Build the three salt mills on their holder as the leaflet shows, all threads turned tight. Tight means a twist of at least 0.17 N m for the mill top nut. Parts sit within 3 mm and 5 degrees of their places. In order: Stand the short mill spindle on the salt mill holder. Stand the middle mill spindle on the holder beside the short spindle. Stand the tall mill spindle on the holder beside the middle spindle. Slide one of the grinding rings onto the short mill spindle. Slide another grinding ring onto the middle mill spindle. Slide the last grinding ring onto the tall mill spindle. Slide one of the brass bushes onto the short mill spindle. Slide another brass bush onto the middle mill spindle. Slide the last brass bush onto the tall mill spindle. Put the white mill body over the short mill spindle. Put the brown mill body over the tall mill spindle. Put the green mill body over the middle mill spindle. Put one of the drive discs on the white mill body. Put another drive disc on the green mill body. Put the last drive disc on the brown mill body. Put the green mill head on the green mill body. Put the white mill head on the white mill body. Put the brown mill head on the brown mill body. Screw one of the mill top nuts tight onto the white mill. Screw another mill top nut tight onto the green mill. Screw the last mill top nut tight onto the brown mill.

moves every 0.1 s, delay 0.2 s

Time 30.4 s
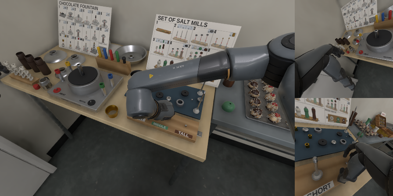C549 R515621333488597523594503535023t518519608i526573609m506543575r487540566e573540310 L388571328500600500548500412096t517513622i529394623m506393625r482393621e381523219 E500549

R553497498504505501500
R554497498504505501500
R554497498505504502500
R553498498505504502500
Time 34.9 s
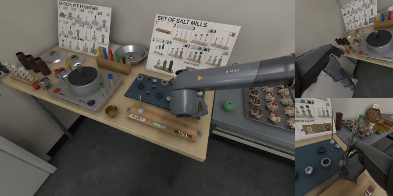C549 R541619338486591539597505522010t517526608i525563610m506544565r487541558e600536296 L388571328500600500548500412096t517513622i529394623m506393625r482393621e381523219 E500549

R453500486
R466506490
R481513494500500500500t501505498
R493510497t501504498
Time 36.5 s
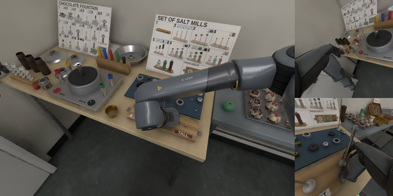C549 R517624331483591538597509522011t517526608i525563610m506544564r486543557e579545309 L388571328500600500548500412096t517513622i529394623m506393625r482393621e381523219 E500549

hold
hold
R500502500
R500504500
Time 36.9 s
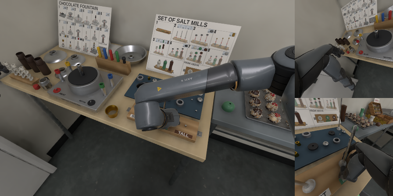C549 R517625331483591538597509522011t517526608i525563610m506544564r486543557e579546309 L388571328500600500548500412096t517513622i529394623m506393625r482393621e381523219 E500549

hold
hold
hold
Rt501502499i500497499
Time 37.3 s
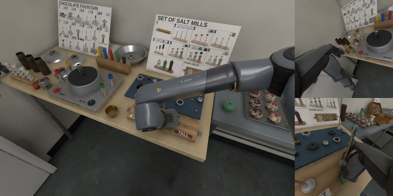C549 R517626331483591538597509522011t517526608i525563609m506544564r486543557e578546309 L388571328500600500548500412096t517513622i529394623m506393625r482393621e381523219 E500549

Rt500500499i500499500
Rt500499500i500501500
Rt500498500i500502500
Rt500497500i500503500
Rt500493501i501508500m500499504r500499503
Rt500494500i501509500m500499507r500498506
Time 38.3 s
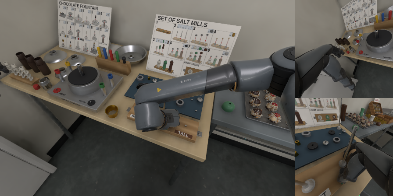C549 R517626331483591538597509522023t517519608i526572610m506543571r487541562e578546309 L388571328500600500548500412096t517513622i529394623m506393625r482393621e381523219 E500549

hold
Rr500500501
hold
R501497495
R503493487
R510491487
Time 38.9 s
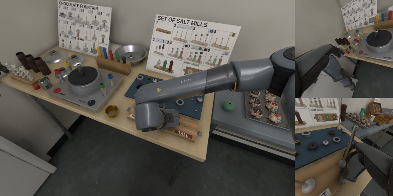C549 R517626331483591538597509522023t517519607i526573609m506544575r487541566e578546309 L388571328500600500548500412096t517513622i529394623m506393625r482393621e381523219 E500549

R520491495
R530493507
R539495520500500499500
R544496528
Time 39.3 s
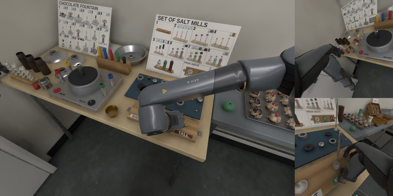C549 R522623327483591538597509522023t517519607i526573609m506544575r487541566e583544307 L388571328500600500548500412096t517513622i529394623m506393625r482393621e381523219 E500549

R545496529500500499500
R545496529500500499500
R545496529500500499500
R545497529500500498500
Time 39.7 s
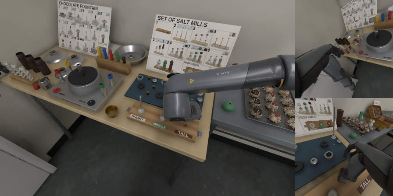C549 R539621338484591538597508522023t517519607i526573609m506544575r487541566e598538298 L388571328500600500548500412096t517513622i529394623m506393625r482393621e381523219 E500549

R545497528
R544497529
R543498530501500499500e510494486
R531504529e502498497
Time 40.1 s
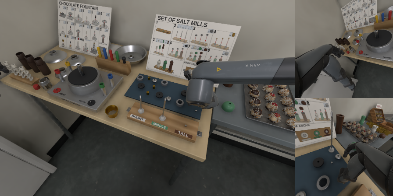C549 R559619351485591538597506522023t517519607i526573609m506544575r487541567e608535288 L388571328500600500548500412096t517513622i529394623m506393625r482393621e381523219 E500549

R511511525e493506510
R498513517e492511513
R496507508e496507507
Re498500502
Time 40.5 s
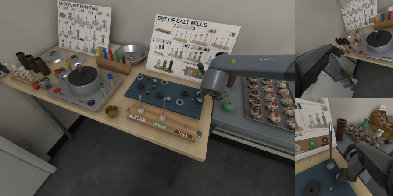C548 R571621363486591539597506522023t517519607i526573609m506544575r487541567e609535286 L388571328500600500548500412096t517513622i529394623m506393625r482393621e381523219 E500549

hold
hold
R500500500
R498503503
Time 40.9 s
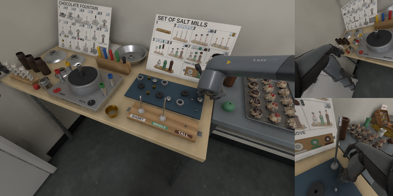C549 R570623365486591539597506522023t517519607i526573609m506544575r487541567e608536288 L388571328500600500548500412096t517513622i529394623m506393625r482393621e381523219 E500549

R495505508
R494507511
R494509512
R495510510
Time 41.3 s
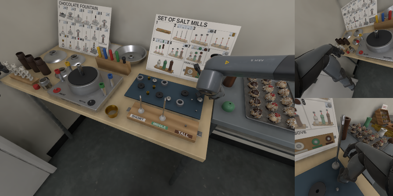C549 R569624367486591539597506522023t517519607i526573609m506544575r487541567e607537289 L388571328500600500548500412096t517513622i529394623m506393625r482393621e381523219 E500549

R496510506
R498508503
hold
hold
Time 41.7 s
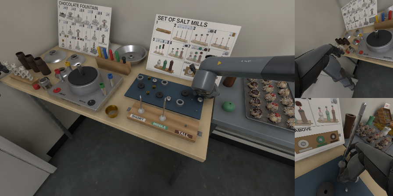C549 R567628371486591539597506522023t517519607i526573609m506544575r487541567e604540293 L388571328500600500548500412096t517513622i529394623m506393625r482393621e381523219 E500549

hold
Rt500505500i500495500
hold
hold
Ri500495500
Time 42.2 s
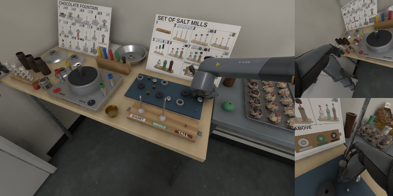C549 R567629371486591539597506522020t517522607i526571609m506544575r487541567e604540294 L388571328500600500548500412096t517513622i529394623m506393625r482393621e381523219 E500549

Rt500501500i500495500
Rt500502500
Rt500503500i500495500
Rt500504500i500495500
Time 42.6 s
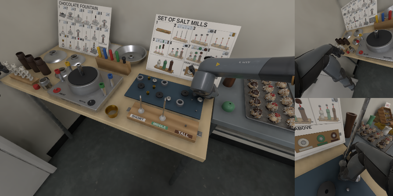C549 R567629371486591539597506522014t518525607i526565609m506544575r487541567e604540294 L388571328500600500548500412096t517513622i529394623m506393625r482393621e381523219 E500549

Rt500498500i500495500
Rt500502499i500498499m500500499
Rt501506497i500495496m500500497r500500497
Rt501511496i500493495
R500499500t501509497m500500497r500500497
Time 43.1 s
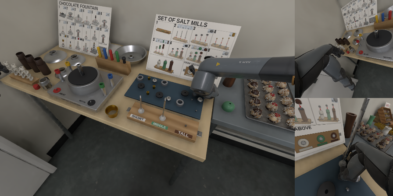C549 R567629371486591539597506522012t517525608i525562609m506544575r487541567e604540294 L388571328500600500548500412096t517513622i529394623m506393625r482393621e381523219 E500549

R501495500m500500497r500500497
R501491500m500500497r500500497
R500490500m500500497r500500497
R500490500
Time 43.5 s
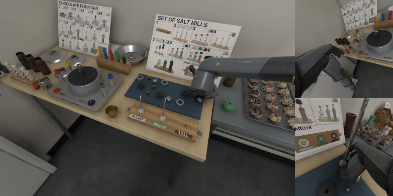C549 R567628371486591539597506522011t517527608i525563609m506544571r487541563e604540293 L388571328500600500548500412096t517513622i529394623m506393625r482393621e381523219 E500549

R500489500m500500497r500501497
R498488496
R493487488
R486489476m500500497r500501498
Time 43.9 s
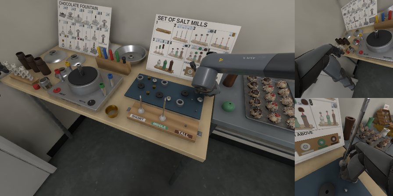C549 R567624371486591539597506522011t517527608i525563609m506544568r487541560e605538292 L388571328500600500548500412096t517513622i529394623m506393625r482393621e381523219 E500549

R478493463
R474497455
R472499452
R472499452
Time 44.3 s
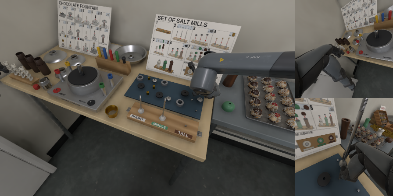C549 R561619361486591539597506522011t517527608i525563609m506544564r486542557e606535290 L388571328500600500548500412096t517513622i529394623m506393625r482393621e381523219 E500549

R472499452
R472499452e488501512
R472499452e485502515
R476503460e483507516
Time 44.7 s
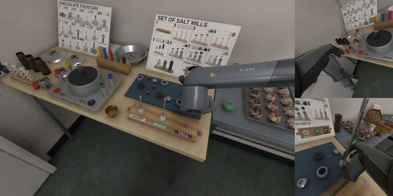C549 R550619340486591539597505522011t517527608i525563609m506544564r486542556e605535291 L388571328500600500548500412096t517513622i529394623m506393625r482393621e381523219 E500549

R484511474
R492513486
hold
R500502499
